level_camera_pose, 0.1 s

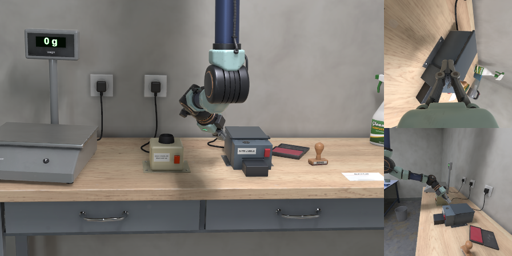R 113 512 1875, 40 65 65, 34 -76 55, 0. Base. Camera 610, 1 25 97, 100 -3 0
R528628719540565565534424555000 B500500500

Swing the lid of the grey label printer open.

R530633719540564565534424555000
